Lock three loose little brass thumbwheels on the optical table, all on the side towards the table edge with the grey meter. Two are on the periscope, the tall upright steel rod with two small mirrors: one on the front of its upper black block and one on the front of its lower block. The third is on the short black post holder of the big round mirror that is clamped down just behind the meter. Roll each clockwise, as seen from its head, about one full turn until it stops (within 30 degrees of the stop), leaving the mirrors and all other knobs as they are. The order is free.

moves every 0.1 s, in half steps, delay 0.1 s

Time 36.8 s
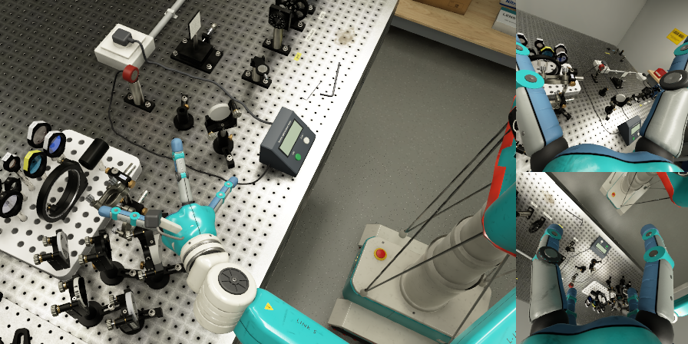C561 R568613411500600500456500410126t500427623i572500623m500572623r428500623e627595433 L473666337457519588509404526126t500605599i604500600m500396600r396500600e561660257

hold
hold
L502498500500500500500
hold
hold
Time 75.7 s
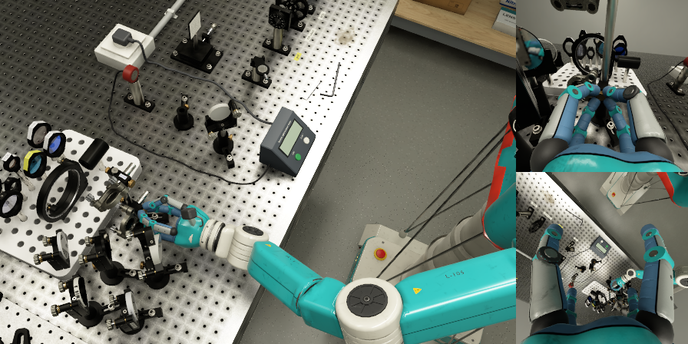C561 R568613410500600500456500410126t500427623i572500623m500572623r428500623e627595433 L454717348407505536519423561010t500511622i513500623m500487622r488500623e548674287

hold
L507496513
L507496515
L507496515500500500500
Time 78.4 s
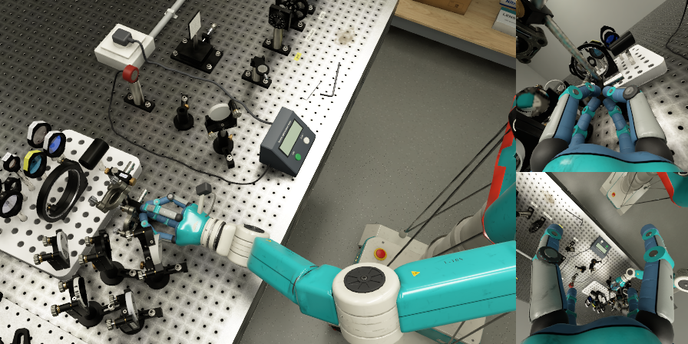C561 R568613411500600500456500410126t500427623i572500623m500572623r428500623e627595433 L455717349407505536534484592009t500511621i511500622m500488622r489500622e546669291

L500496500484500505500
L500496500488500503500
hold
hold
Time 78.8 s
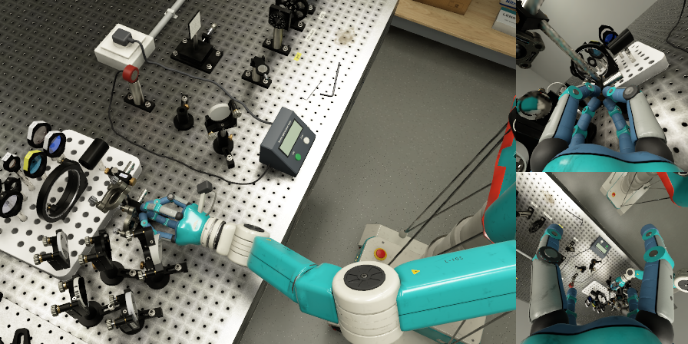C561 R568613411500600500456500410126t500427623i572500623m500572623r428500623e627595433 L455717349407506535535491593009t500510621i511500622m500488622r489500622e546668291

L500496500479502509500
L500496500459502515500
L500496498451502519500
L500496498455502517500
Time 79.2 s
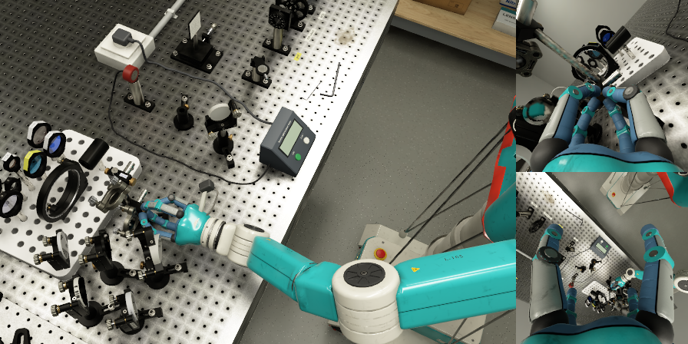C561 R568613411500600500456500410126t500427623i572500623m500572623r428500623e627595433 L455717349407506535536511593009t500510621i511500622m500488622r488500622e546667293

L500496500471502510500
Lt500488493r517499490
L500496500498500502500
hold
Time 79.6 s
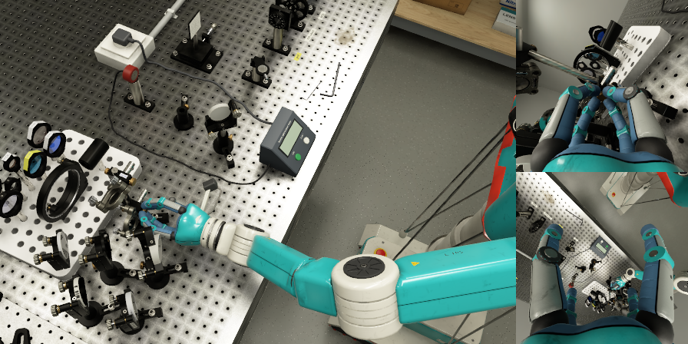C561 R568613411500600500456500410126t500427623i572500623m500572623r428500623e627595433 L455717349407506535535529589009t500511621i512500623m500488622r488500623e545666293

hold
Lt500491495i488500494m500513493r513500493
Lt500497498i496500498m500505498r505500498
Lt500501500i501500500m500499500r499500500
Lt500502500i502500500m500498500r498500500
Lt500503500i504500500m500497500r497500500
hold
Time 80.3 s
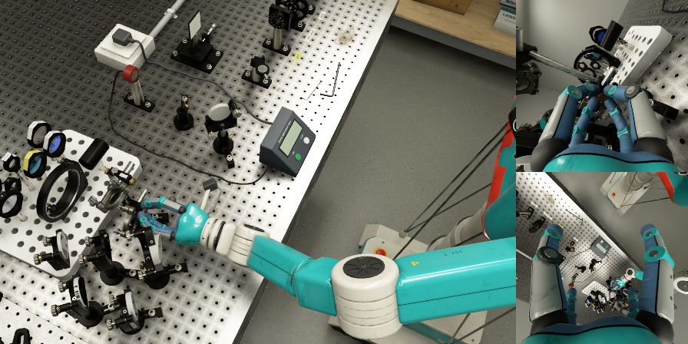C561 R568613411500600500456500410126t500427623i572500623m500572623r428500623e627595433 L454717349407505535535530589014t500514622i513500622m500486622r485500623e545666293

Lt500502500i503500500r498500500
Li503500500r498500500
Lt500502501m500498500r498500500
Lt500502501
Lt500503501i502500501m500498501
Lr499500500
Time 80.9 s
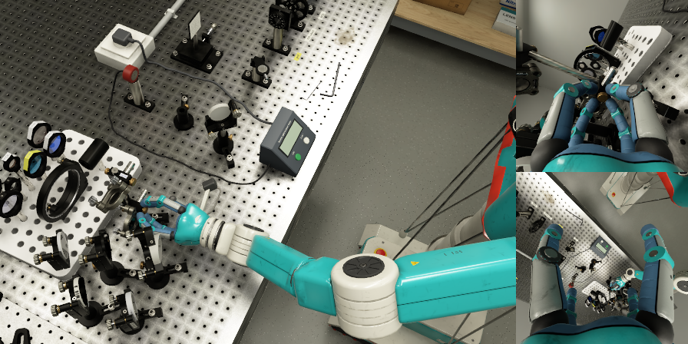C561 R568613411500600500456500410126t500427623i572500623m500572623r428500623e627595433 L454717349407505535535530589023t500518623i518500623m500482623r482500623e545666293

hold
L504498498502500500500m500499500
L514498497508500499500
L524496494514498495500
L533492492523496492500
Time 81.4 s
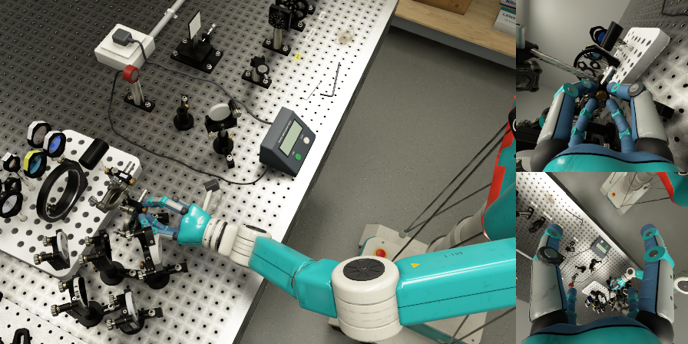C561 R568613411500600500456500410126t500427623i572500623m500572623r428500623e627595433 L458717348406505535535522591023t500518623i518500623m500481623r482500623e546665291

L539490493531496490500
L538492497535496490500
L534492498535496490500
L530490500535496488500
